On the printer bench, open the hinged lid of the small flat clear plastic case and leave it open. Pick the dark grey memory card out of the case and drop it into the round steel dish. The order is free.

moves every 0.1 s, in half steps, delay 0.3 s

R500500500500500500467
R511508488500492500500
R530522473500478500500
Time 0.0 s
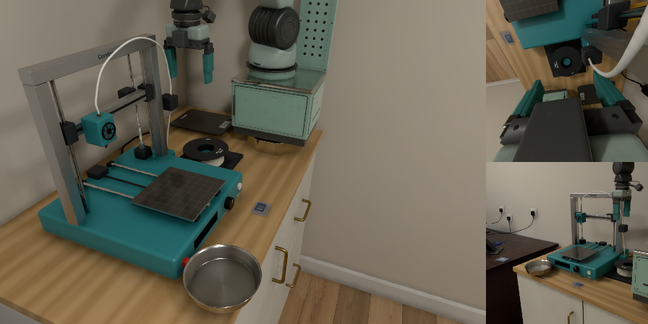C531 R467569465500600500408500538094e510454505

R547538457500464500500
R562552443500452500500
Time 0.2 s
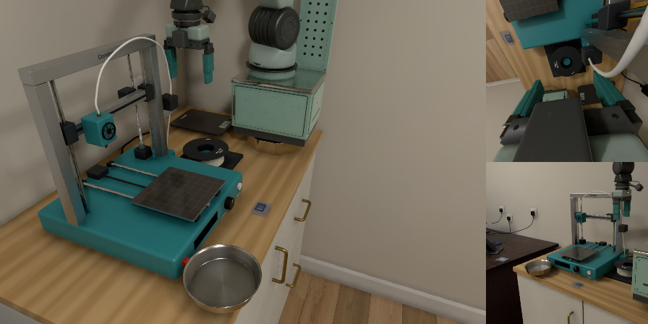C531 R468570464500600500407500536093e510455504

R571560435500446500500
R571562435500444500500
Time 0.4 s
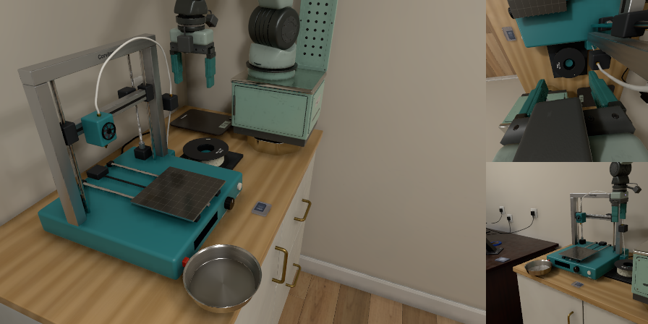C531 R472573459500600500403500524064e509455501

R571564435499444498500
R568566438499444498500
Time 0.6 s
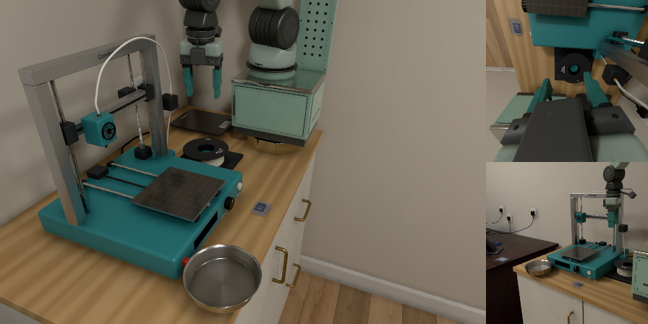C531 R477578454500600501400500509061e508456498

R568572438499444498500
R565574440498444501500
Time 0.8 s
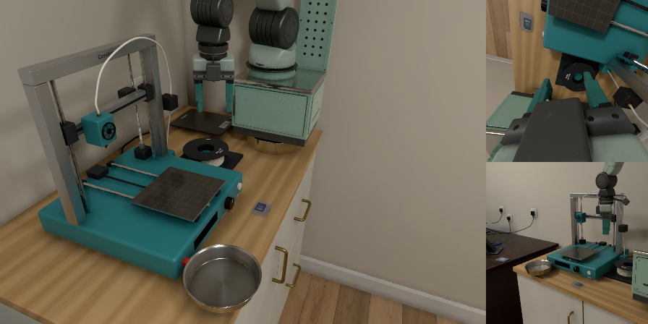C531 R487587446500600501401500484061e504460487

R562580443498444501500
R558584448500444500500
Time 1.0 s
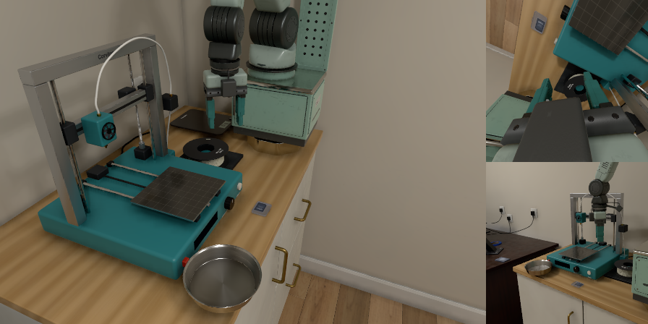C531 R494594439500600501407500464061e503464478

R550588454499446498500
R546594458499446498500
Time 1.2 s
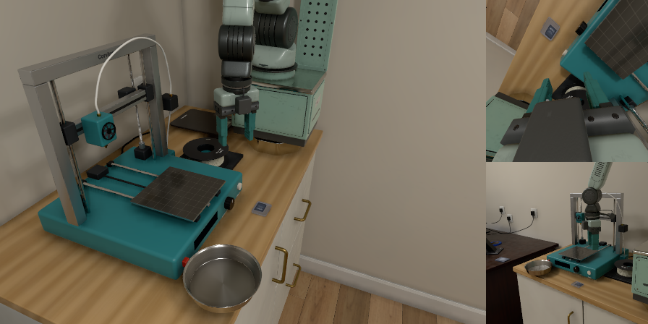C531 R500603432499600500416500445061e503470467

R533590468499450498500
R522578480500458500500
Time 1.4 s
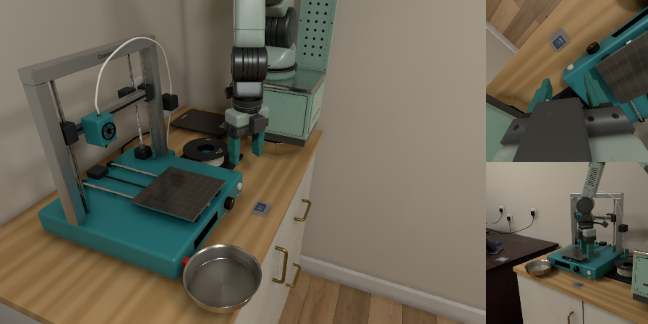C531 R506612427500600501429500430061e504477458

R510560490498470501500
R503540495498480501500
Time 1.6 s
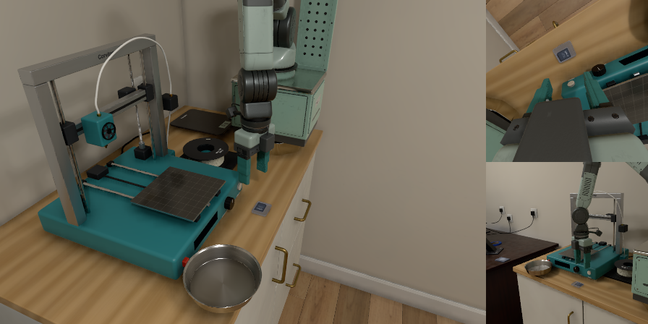C531 R509620424500600501440501420061e505482453

R500522500500488500500
R500508500
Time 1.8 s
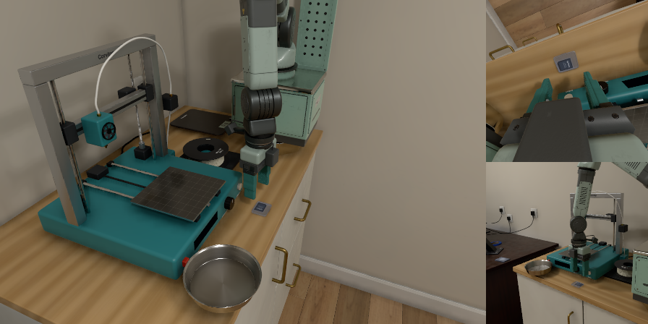C531 R511627423500600501452501412061e506489446

hold
hold
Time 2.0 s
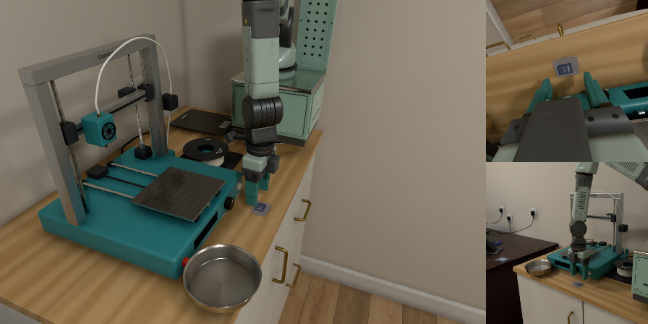C531 R511631422500600501458501409061e508494442

R500502500
R499518498500498500500
R499532496
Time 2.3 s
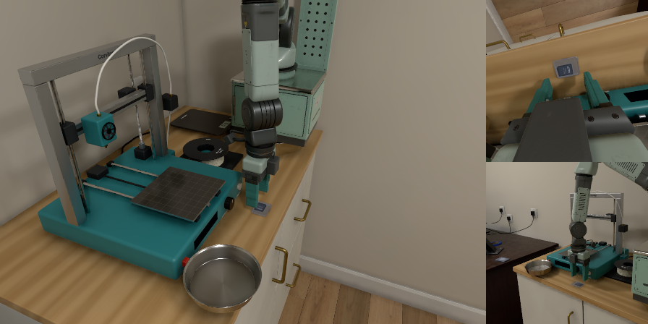C531 R511632422500600501459501409061e508494442

R500534497500498500500
R500528500498498501500
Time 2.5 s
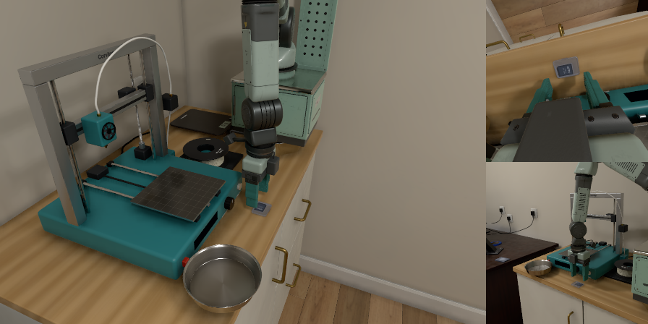C531 R511632422500600500459500409061e508494442

R500520500
R500514500
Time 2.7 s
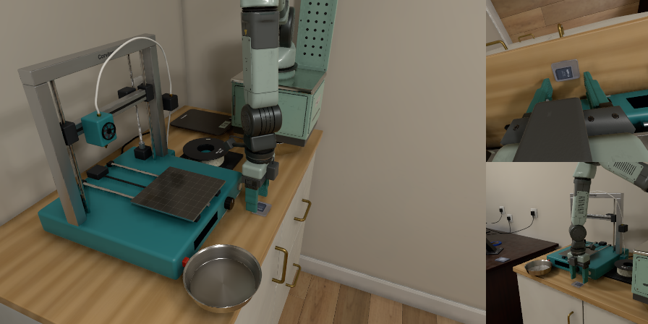C531 R511637422500600501460501408061e508498439

hold
hold
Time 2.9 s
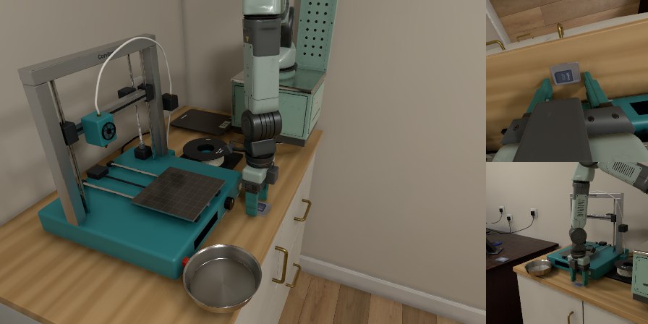C531 R511639422500600500460500408061e510500438

R500504500500500500482
hold
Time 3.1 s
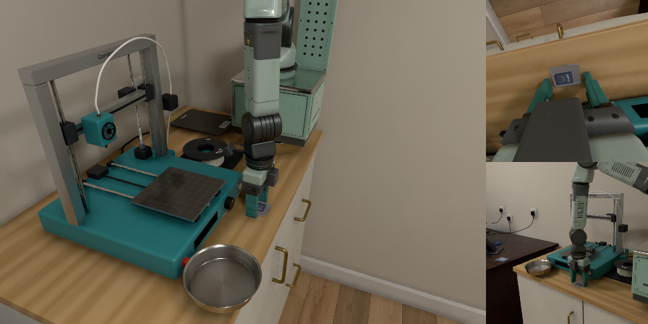C531 R511640422500600500460500408061e510501438

hold
hold
hold
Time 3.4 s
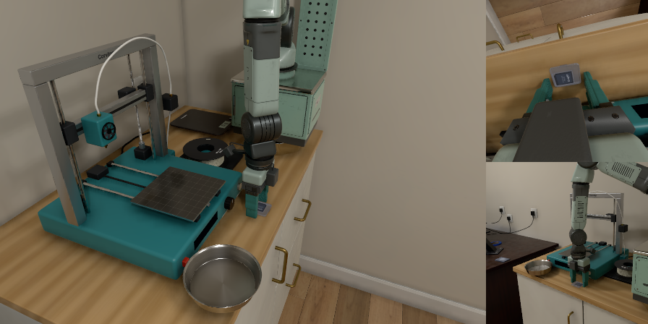C531 R511640422500600500460500408061e509501438

hold
R499502498501500502500
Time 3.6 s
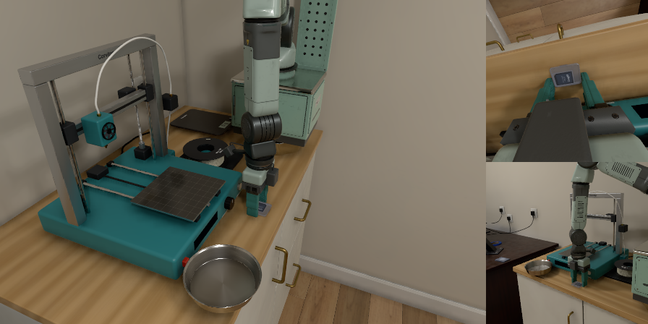C531 R511640422500600500460500408049e510501438

R500496500504500512500
R501488502511500527500
R506480498519500546500
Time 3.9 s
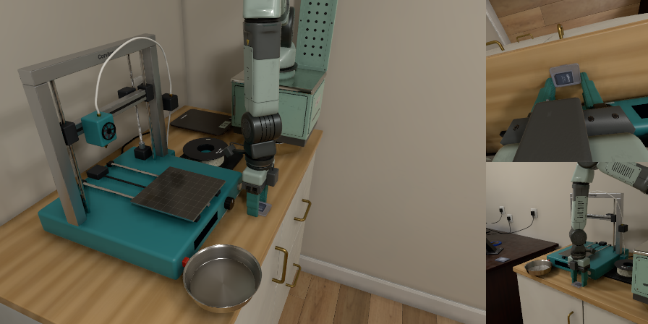C531 R511640422500600500460500408049e510501438

R509476495525500560500
R515476493526498571500
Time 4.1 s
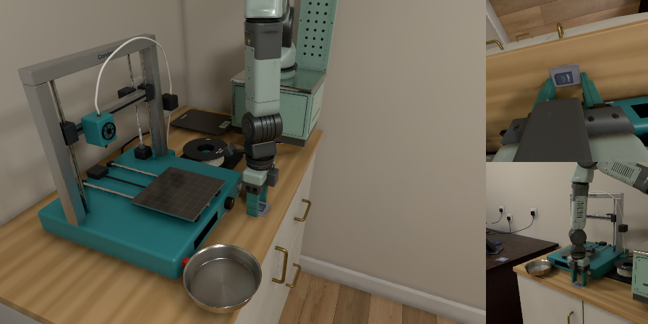C531 R511639422497600501461500408049e512501437

R516476495527498576500
R518480493529498577500
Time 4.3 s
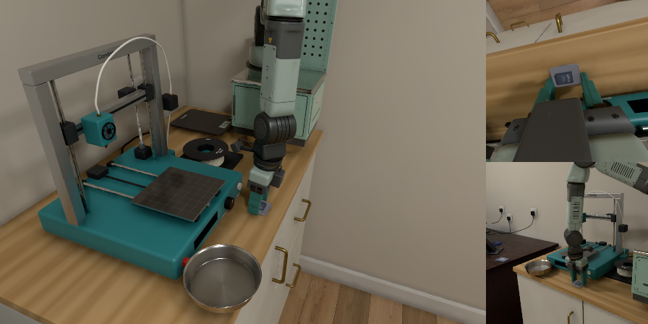C531 R512637422477597510461501408049e535502437

R519484492528500573500
R516490495524500565500
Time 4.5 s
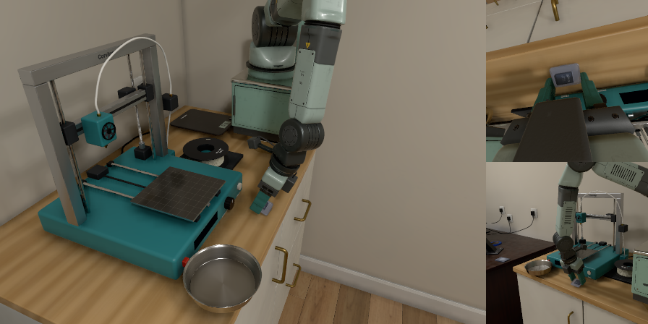C531 R513634421453586520461500408049e552510437

R512494496524500558500
R506498498520500551500
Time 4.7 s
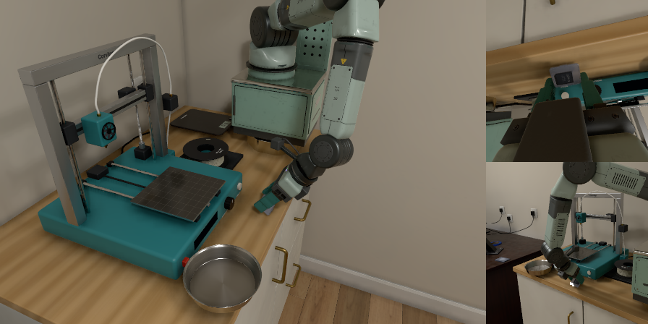C531 R515632420432568528462500408049e563521438

R503502500517500543500
R498506501516500539500
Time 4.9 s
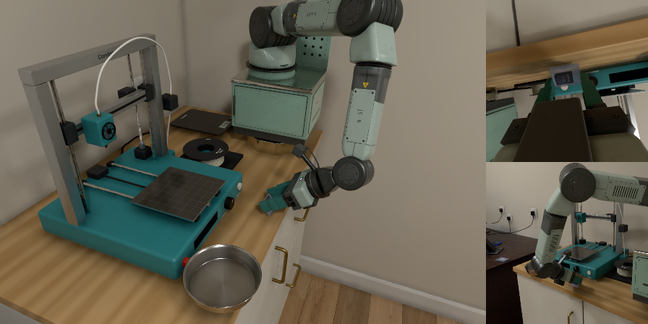C531 R517631419419549533462499408049e568534438

R496510501515500534500
R491512505509498524500
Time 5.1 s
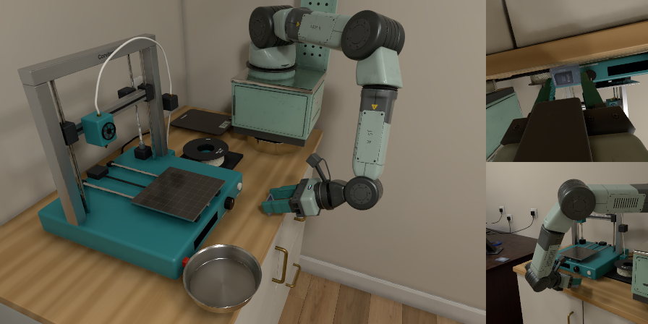C531 R518631419412532536462499408049e571544439

R487512506504498512500
R489508506503500503504
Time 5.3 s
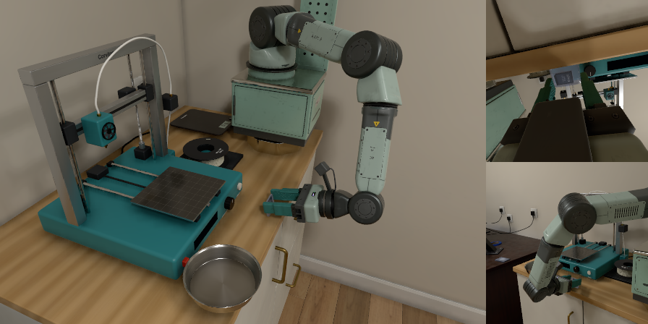C531 R518631419409517538461499408049e571554439

R487506506
R489498506496500488500
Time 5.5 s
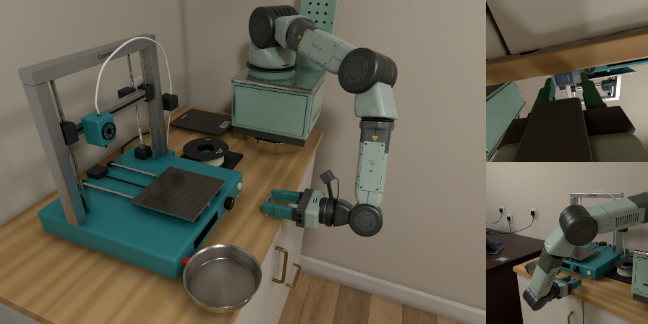C531 R517631419408508538462499407050e571558440

R493490503490500475500
R496492501481500451500
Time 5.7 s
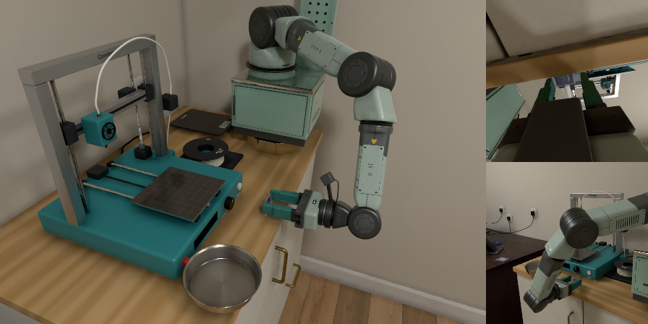C531 R516631419408507538462500408049e571558440

R497500500473500432500
R498508501470502421500
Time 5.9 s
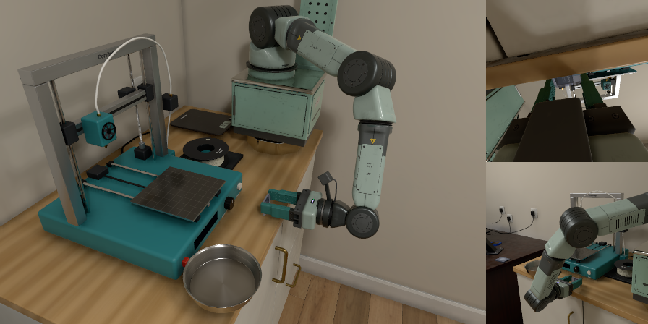C531 R515631420408512537462500407049e571551439

R501514502469502420500
R501520502468500418500
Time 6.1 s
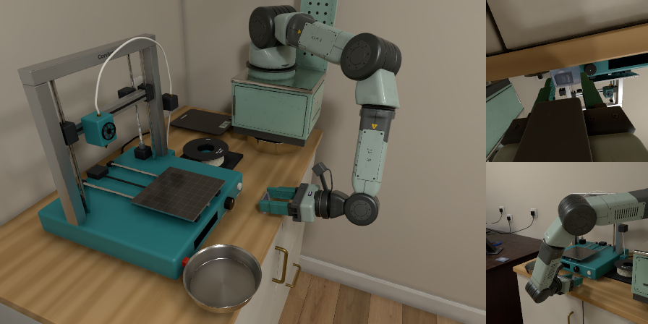C531 R515630420413533535462500407049e568535438

R502522499469500420500
R502524499471500423500
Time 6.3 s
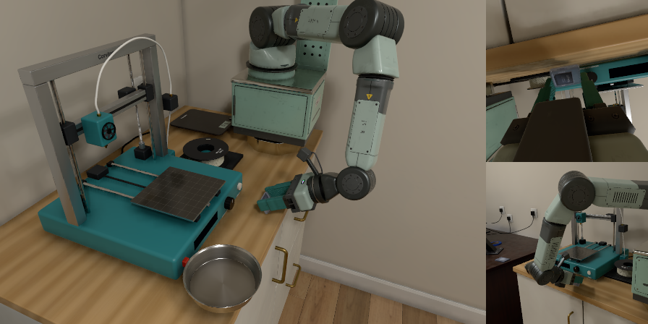C531 R515632420426560530462500408049e560519437

R503524497472500427500
R503522497475500438500
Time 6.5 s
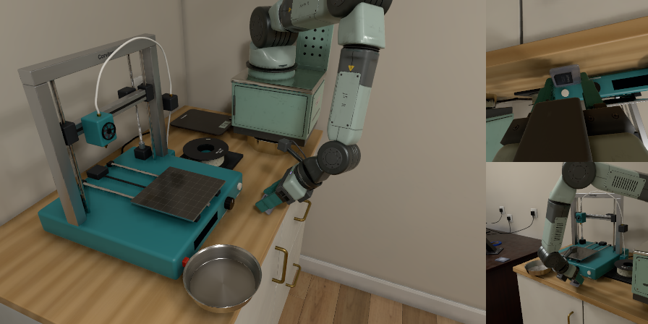C531 R515634421447582521462499408049e548507437

R503518497482500453500
R500512497490500472500
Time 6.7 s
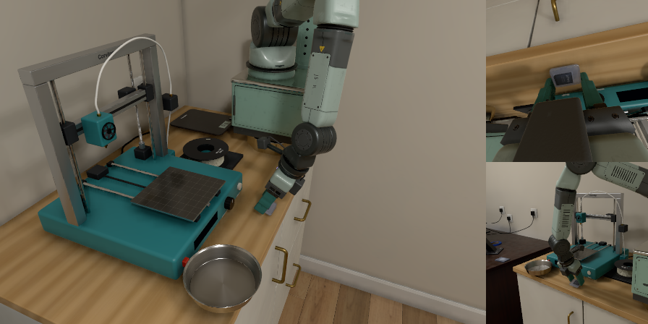C531 R515636421472595512462500408049e532501437

R499504498496500488500
R502502499
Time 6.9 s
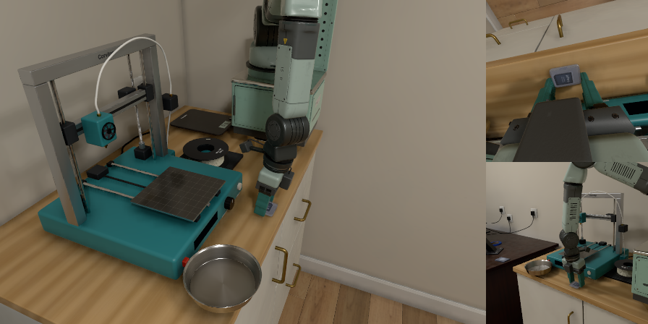C531 R515638420492600503462500408049e517501437

hold
R500502500501500502510
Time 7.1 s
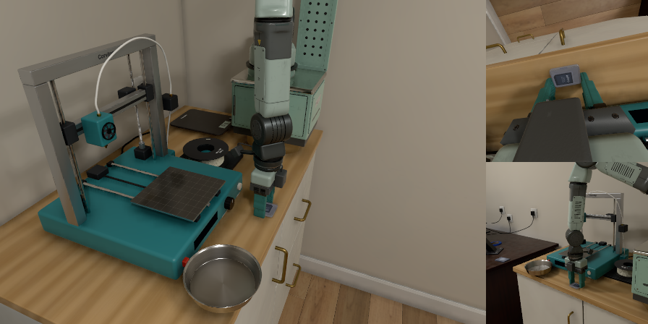C531 R515639420500600500461500408049e512501437

R500502500501500502507
R500502500500500500500
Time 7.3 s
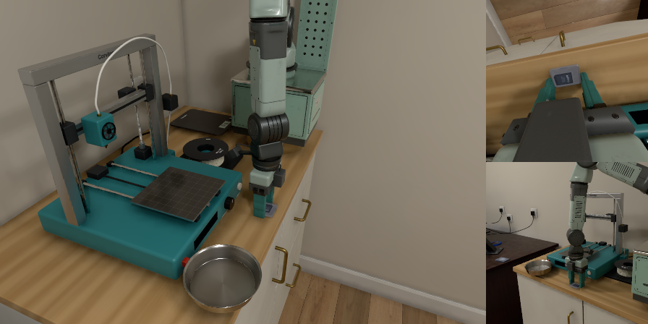C531 R515639420501600500461500408049e512501437

hold
hold
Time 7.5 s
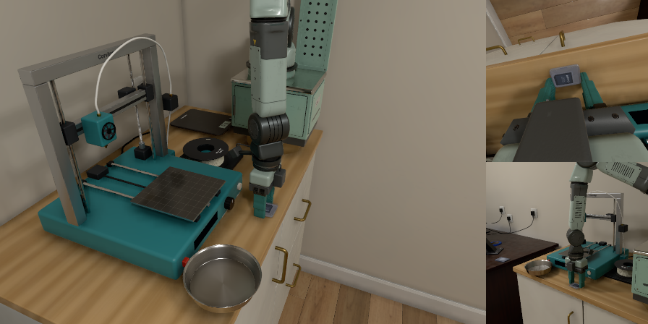C531 R515639420500600500461500408049e512501437

hold
hold
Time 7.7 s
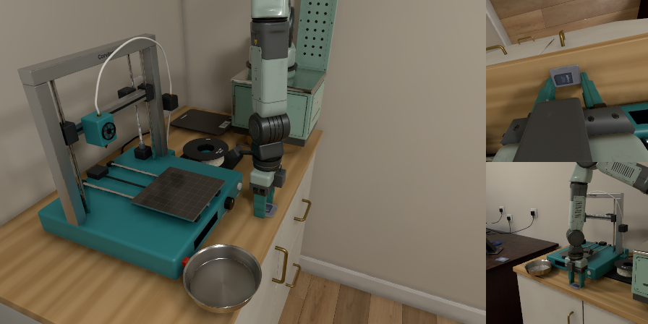C531 R515639420500600500461500408049e512501437

hold
R500498500
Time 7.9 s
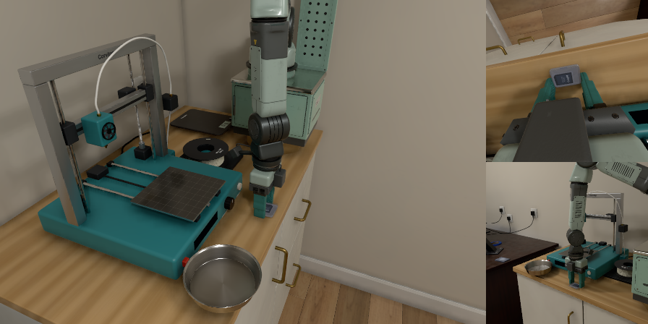C531 R515639420500600500461500408055e512501437

R500490500500504500500
R502482499500512500500
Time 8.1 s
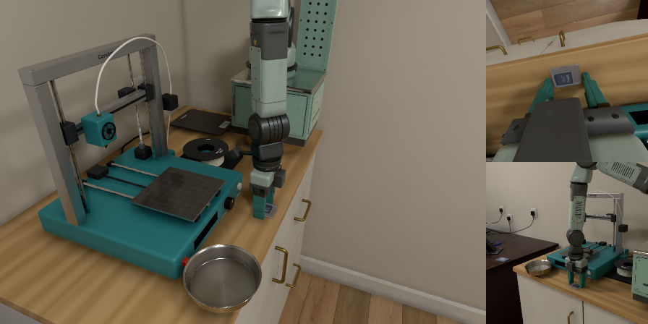C531 R515639420500600500461500408056e512501437

R504480499500542503500
R507482497498572504500
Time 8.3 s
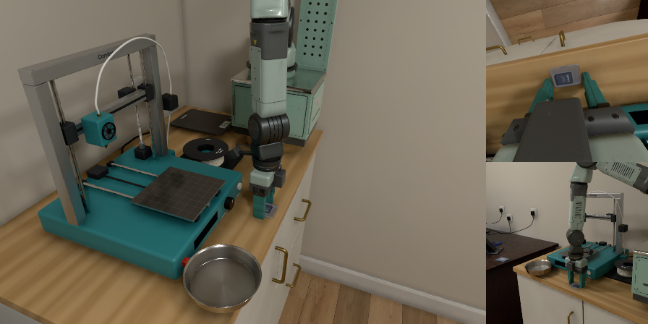C531 R515639420500600500461500408056e512500438

R512486496497596505500
R512492496498608507500
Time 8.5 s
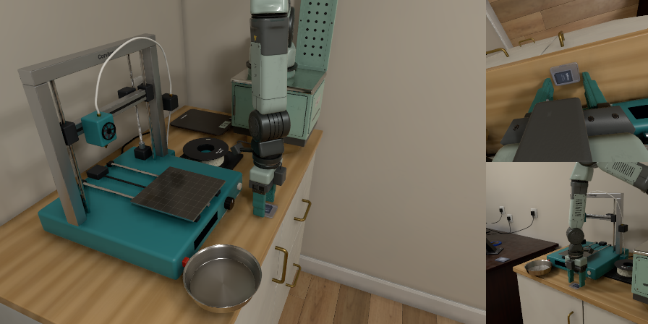C531 R516637420500600500450500414056e513498439

R512498496499610506500
R511500494498610504500
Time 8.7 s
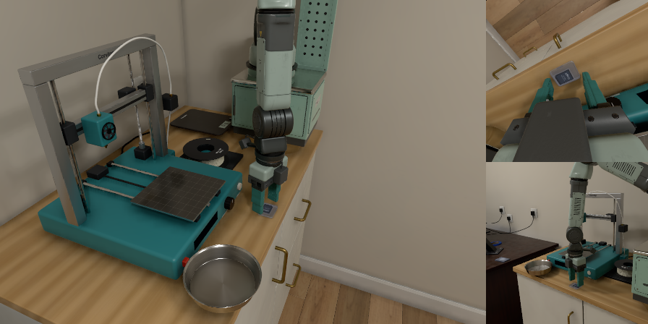C531 R516635419498600499430498428056e516497439

R512506496497604505500
R512510496499592506500
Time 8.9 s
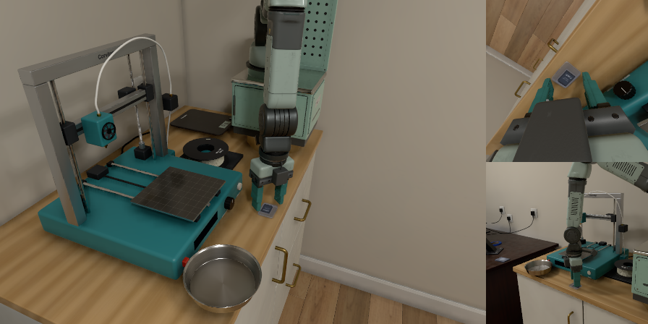C531 R518634419495600500404496471056e524497439

R509516498500560503500
R503520500498528501500
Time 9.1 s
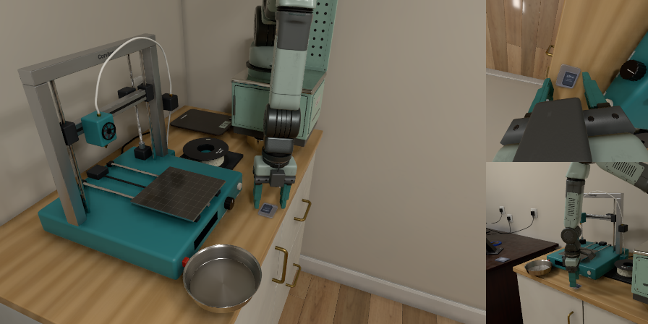C531 R519635418494600501401494509056e529498439

R500520500498510501500
R499512498
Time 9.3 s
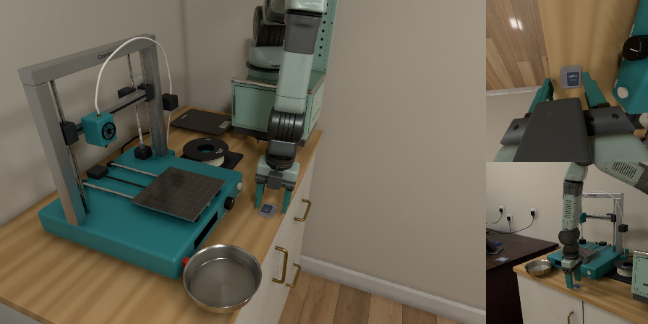C531 R520636418493600503405492531056e531499438

R499506498500500500500
R500506500
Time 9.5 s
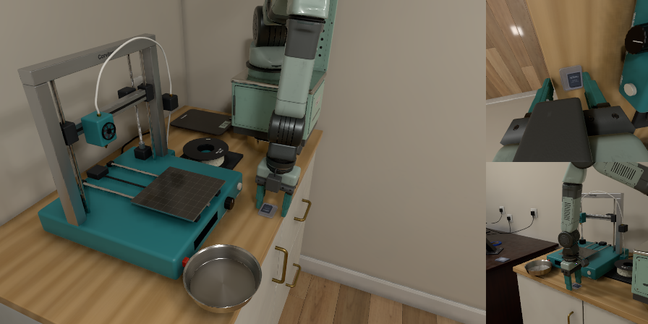C531 R520638418493600503408492538056e532501437

hold
R500506500
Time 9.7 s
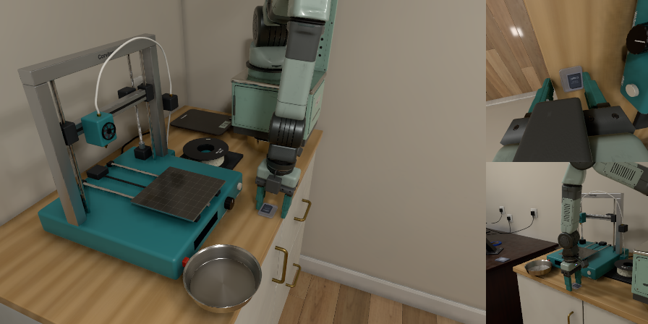C531 R520639418492600503408492538056e533502437

R500506500499498498482
hold
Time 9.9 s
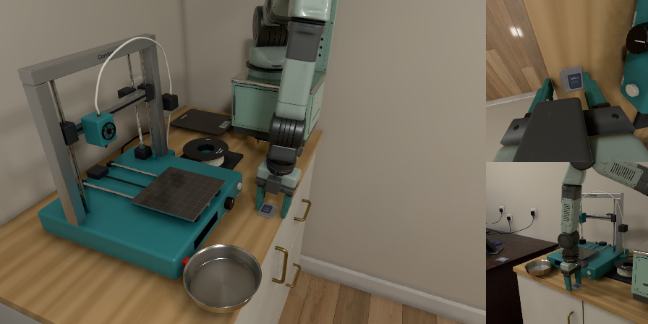C531 R520639418492600503408491539056e533502437

hold
hold
hold
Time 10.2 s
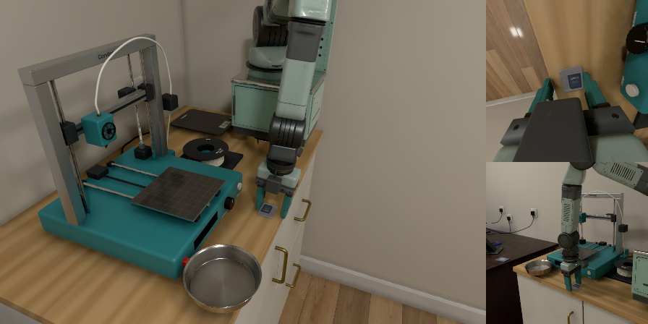C531 R520639418492600503408492538056e533502437

hold
R503506500499498496500
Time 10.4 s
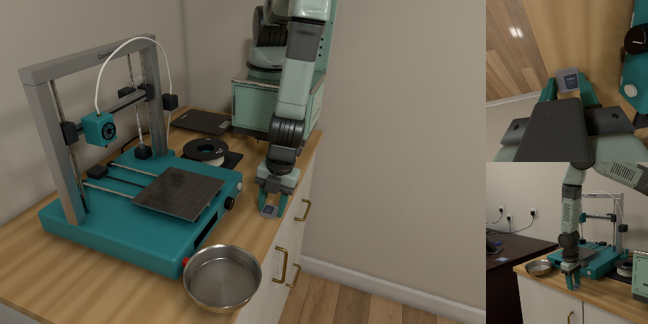C531 R520639418492600503408491538040e533502437

R504504502495500484500
R506502501489502470500
R506500501486500460500
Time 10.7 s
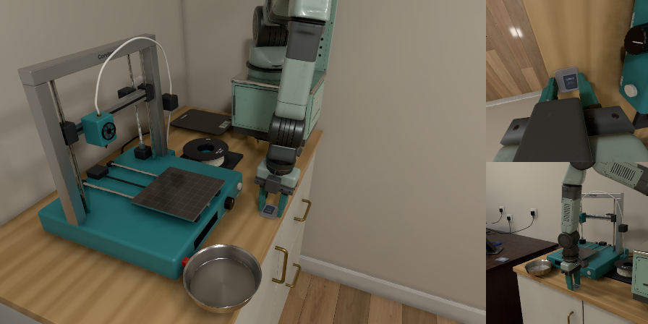C531 R520639418492600503408491538040e533502437

R506500501483498457500
R506500501482500453500
